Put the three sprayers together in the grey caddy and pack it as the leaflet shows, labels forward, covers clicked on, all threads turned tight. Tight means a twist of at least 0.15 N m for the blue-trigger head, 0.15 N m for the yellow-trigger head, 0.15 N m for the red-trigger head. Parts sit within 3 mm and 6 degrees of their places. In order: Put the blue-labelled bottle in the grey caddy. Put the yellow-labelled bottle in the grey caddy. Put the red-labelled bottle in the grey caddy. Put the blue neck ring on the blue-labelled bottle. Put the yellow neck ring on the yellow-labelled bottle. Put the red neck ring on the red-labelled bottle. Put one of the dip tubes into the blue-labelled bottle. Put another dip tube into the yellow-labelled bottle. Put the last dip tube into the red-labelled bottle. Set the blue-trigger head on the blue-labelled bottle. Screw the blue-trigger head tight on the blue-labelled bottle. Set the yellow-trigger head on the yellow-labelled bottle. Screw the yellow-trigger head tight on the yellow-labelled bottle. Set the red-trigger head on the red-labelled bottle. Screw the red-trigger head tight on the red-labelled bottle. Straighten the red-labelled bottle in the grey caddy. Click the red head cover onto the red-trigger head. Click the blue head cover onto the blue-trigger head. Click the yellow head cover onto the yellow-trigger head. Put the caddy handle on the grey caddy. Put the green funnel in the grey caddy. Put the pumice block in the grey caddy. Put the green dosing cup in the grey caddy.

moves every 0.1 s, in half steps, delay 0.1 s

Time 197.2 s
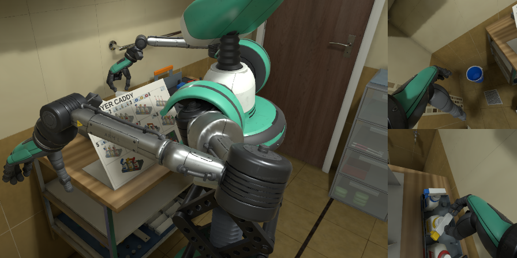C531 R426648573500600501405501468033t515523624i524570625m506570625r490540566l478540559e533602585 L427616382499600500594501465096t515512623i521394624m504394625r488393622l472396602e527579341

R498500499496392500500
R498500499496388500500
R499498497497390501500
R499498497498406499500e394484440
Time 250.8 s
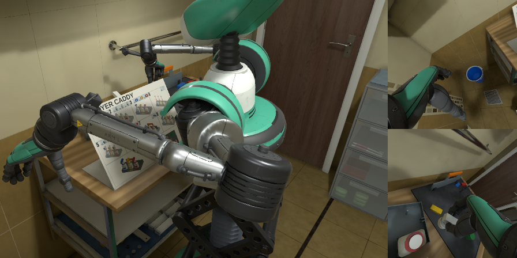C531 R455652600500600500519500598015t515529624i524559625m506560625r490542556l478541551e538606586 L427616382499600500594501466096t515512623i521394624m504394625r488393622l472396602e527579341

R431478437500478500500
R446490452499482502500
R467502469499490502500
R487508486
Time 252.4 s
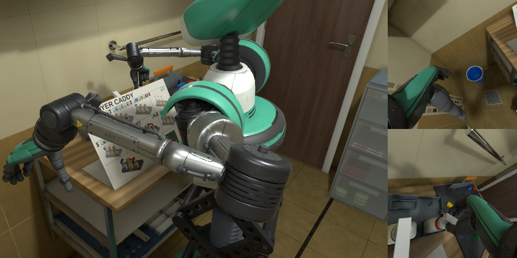C531 R442654589502600497503503600015t515529624i524559625m506560625r490542556l478541551e525609583 L427616382499600500594501465096t515512623i521394624m504394625r488393622l472396602e527579341

hold
hold
R500502500504500502500t502520493i498490496m500491496r500501500
R500500500505504503500t503527490i498486495m500488494
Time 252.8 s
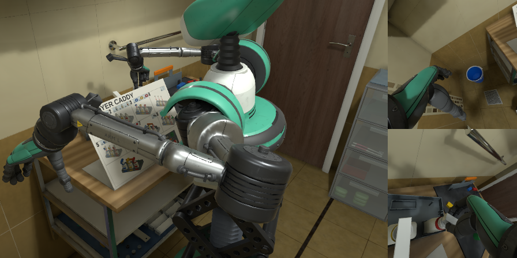C531 R442654589501600497503503600015t515529624i524559625m506560625r490542556l478541551e525608583 L427616381499600500594501466096t515512623i521394624m504394625r488393622l472396602e527579341

R500500500505524503500
R500502500504544502500t503528490i497485495m499487494
R500502500503536499500t504528489
Ri497486494m498486494l500501500
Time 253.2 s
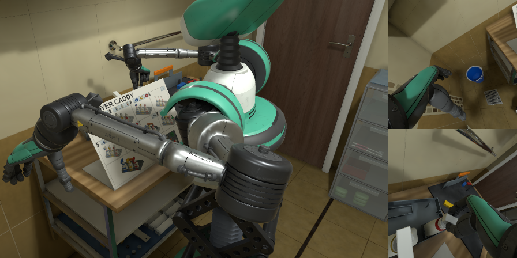C531 R442654589499600500523500597014t514530624i524558626m507560625r490543556l478541551e522609581 L427616381499600500594501466096t515512623i521394624m504394625r488393622l472396602e527579341

hold
hold
R500500500498492499500t502514496i498492498m500493497
R500498500498484499500t499500500i499500500m501500500l500499500
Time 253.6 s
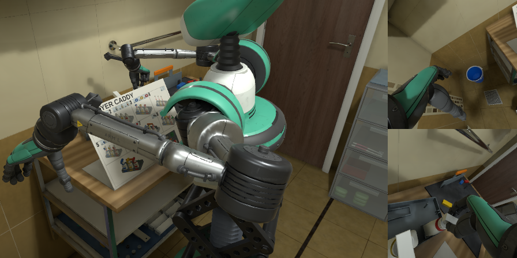C531 R442654589500600500525500597014t514530624i524558626m506560626r490543556l478542551e520610581 L427616381499600500594501466096t515512623i521394624m504394625r488393622l472396602e527579341

R500494500500482500500t500499500i499501500m500501500
R500486500500480500500t499499500i500501500m500502500
R500470500499474502500t500499500i500502500m500502500
R500462500499468502500t500498500i500502500m500503500
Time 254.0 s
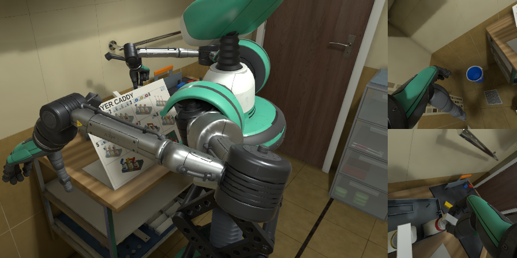C531 R442653589501600500511500599019t514527624i523561626m506562626r490543556l478541551e522609582 L427616382499600500594501466096t515512623i521394624m504394625r488393622l472396602e527579341

R500472500499454502500t500492500i500511499m500509500r500498503l500500502
R500488500500438500500t501494500i500510500r500499503l501499503e557484516
R502500501498416499500t501498500i500507500r500498507l501498506e577480518
R500500500497396501500
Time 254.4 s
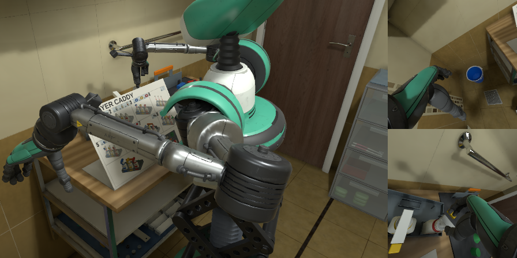C531 R442648589500600500473500596034t514521624i523570626m506570626r490542559l478540553e531606585 L427616381499600500594501466096t515512623i521394624m504394625r488393622l472396602e527579341

R502502501497386501500r500500504l500500503
R503500499497386501500t500501500r500500502l501500502
R500498500497392501500r500500502
R499498502496400503500l501500502
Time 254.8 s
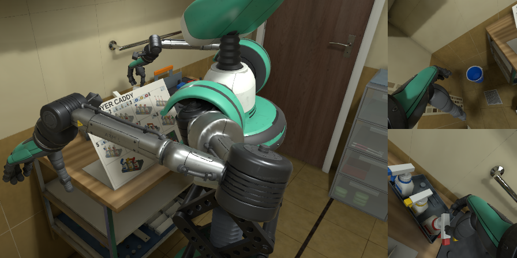C531 R442648588501600500412501547033t515523624i523571626m506571626r490541564l478539558e547603587 L427616382499600500594501465096t515512623i521394624m504394625r488393622l472396602e527579341

R499500502496404503500
R500500500496404503500l500500501
R500498500497402501500
R500500500497396501500e442510499
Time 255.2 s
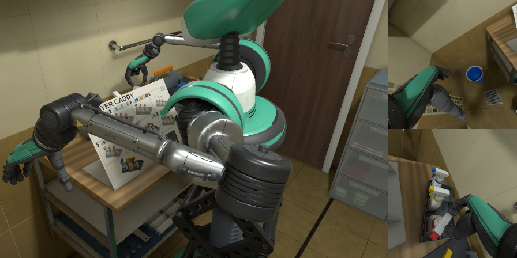C531 R442648589500600501402500480033t515523624i523571626m506571626r490541566l479539559e550603587 L427616382499600500594501465096t515512623i521394624m504394625r488393622l472396602e527579341

R498500499496392500500
R497498501496388500500
R498498499496388500500
R499500497498404499500
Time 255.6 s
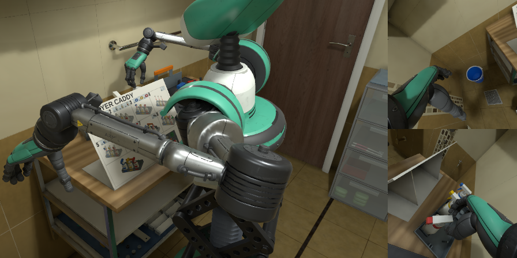C531 R442648589500600500445500417033t515523624i523571626m506571626r490541566l479539559e534605585 L427616382499600500594501466096t515512623i521394624m504394625r488393622l472396602e527579341

R499498497498428499500
R501498498499462497500
R503498499501486498500
hold
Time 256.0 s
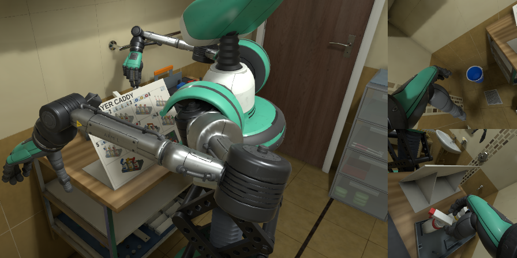C531 R442648589499600499485499401033t515523624i523571626m506571626r490541566l479539559e517606580 L427616381499600500594501466096t515512623i521394624m504394625r488393622l472396602e527579341

hold
hold
R501502498i501498499m500498499
R502514496500498500500t500505500i501493499m500494499
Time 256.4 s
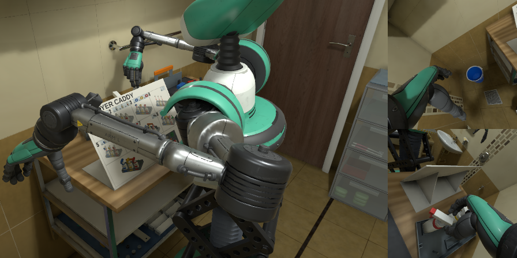C531 R442648589500600500485500401033t515523624i523571626m506571626r490541566l479539559e517606580 L427616382499600500594501466096t515512623i521394624m504394625r488393622l472396602e527579341

R505526494500494500500
R505526496t500505500m500495500
R501520498500502500500t500504500i500496500m500496500
R500510500500524500500t500504500i500496500m500496500
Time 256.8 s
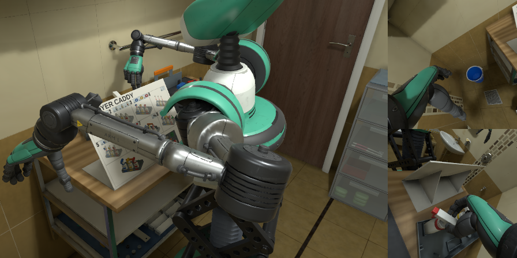C531 R443652588500600500488500401021t515528624i524564625m506565625r490541566l479539559e517607580 L427616382499600500594501466096t515512623i521394624m504394625r488393622l472396602e527579341

R500506500500548500500t500504500i500496500m500496500e554498522
R502504501501576498500t500499500m500501500
R504504502503600499500t502510497i499497499m500496498l500500499
R504504502502612501500t503521493i498492497m499490496r500500497l500500497
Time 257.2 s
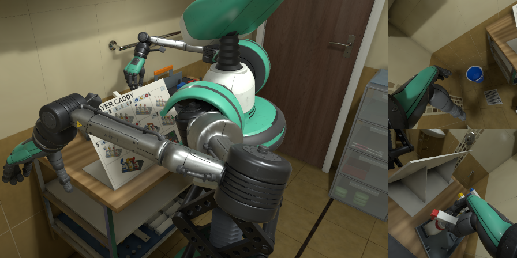C531 R442654588501600501449501414019t514529625i524561625m507564625r490541566l479539559e527608583 L427616381499600500594501465096t515512623i521394624m504394625r488393622l472396602e527579341

R503502499501612503500t504529489i498489496m499485494l501500497
R501502498501606503500r500500497
R498502499502598501500i498488496r500500497l501501498
R498502499502592501500l501501498
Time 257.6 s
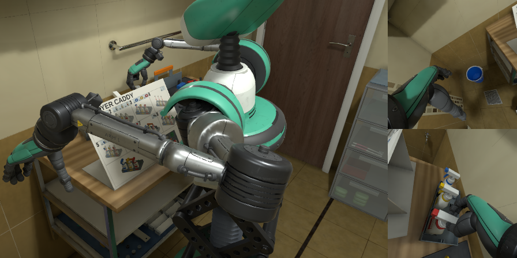C531 R443654588501600500403501475015t515532624i524560625m507563625r490541562l479539556e547605587 L427616382499600500594501466096t515512623i521394624m504394625r488393622l472396602e527579341

R500502500502592501500r500500497l500500498
R500502500502592501500r500501497l500500498
R500502500502600501500e475500500
R500502500503608499500r500501497l500501498
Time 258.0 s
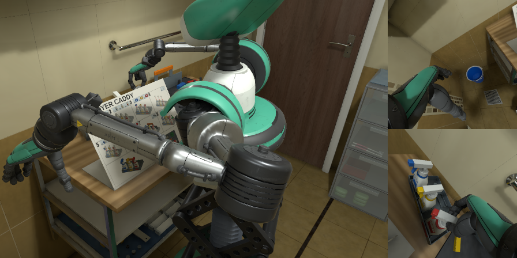C531 R443654588500600499408500539015t515532624i524560625m507563625r490541559l479540554e551603587 L427616382499600500594501465096t515512623i521394624m504394625r488393622l472396602e527579341

R499502502503614499500
R499502502503616499500
R499500502504614497500r500501499l500501499
R500500500504610497500e399520477
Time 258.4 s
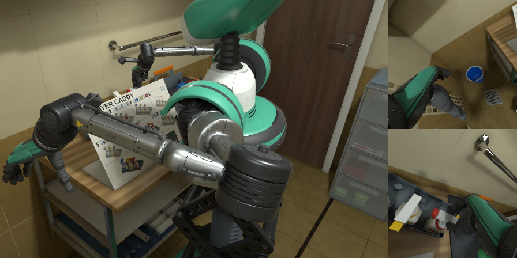C531 R443654588499600499465501594015t515532624i524560625m507563625r490542557l478541552e539606586 L427616381499600500594501465096t515512623i521394624m504394625r488393622l472396602e527578341

R500500500504592497500
R501500498502568496500
R501500498502536496500
R500500500501512498500
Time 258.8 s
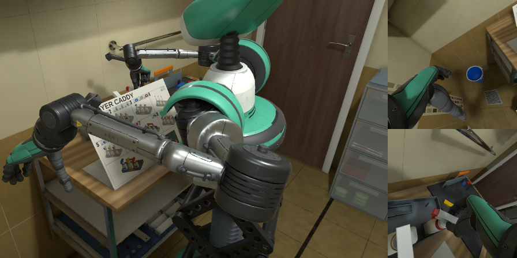C531 R443654588499600500523501597015t515532624i524560625m507563625r490542556l478542551e522610581 L427616382499600500594501465096t515512623i521394624m504394625r488393622l472396602e527579341

hold
hold
R500496500500492500500t502520493i498491497m499489495
R500494500500486500500t500507498i499497499m500496498
